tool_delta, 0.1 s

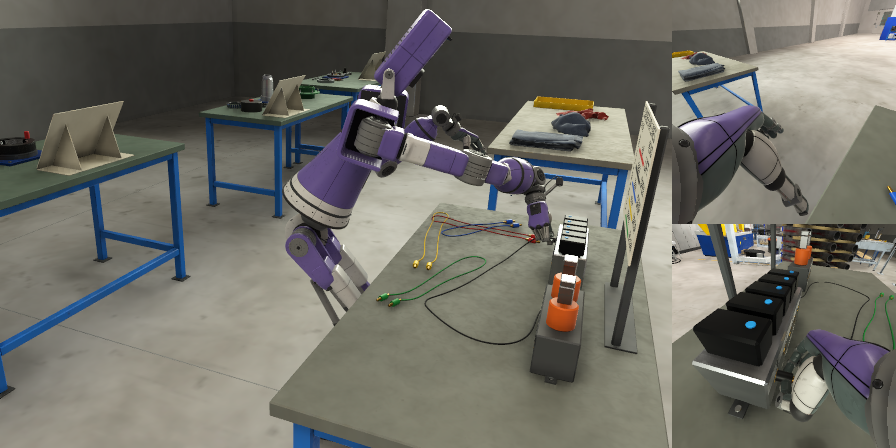R 710 700 1748, 45 89 -11, -43 11 -90, 2, tips 16 35 105, 18 59 107, 6 45 62, -10 43 56. L 567 559 2263, 31 86 -40, -80 0 -60, 96, tips 15 12 123, 21 -106 124, 4 -106 125, -13 -107 122. Base. Camera 739, 1 35 94, 100 -3 0

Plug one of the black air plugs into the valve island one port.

R502500500500501498498t504515492i504483490m500500500r500500500 L500499501 B500500500
